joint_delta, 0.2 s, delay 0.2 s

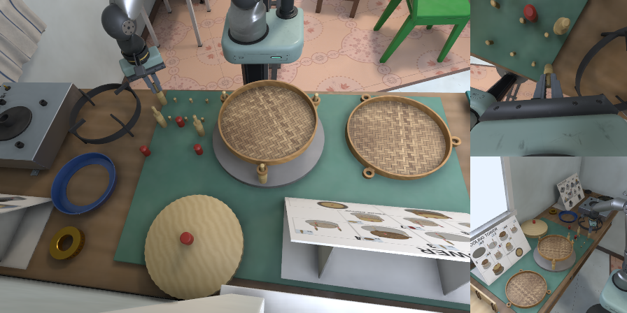R joints 30 18 -3 109 1 53 -65, 431 -251 86, 0 0 -100, 52 -85 0, 9. Torso joints 485. Camera 954 124 668, -45 -15 -88, -11 99 -11

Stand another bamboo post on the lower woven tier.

R494476501480497545509492
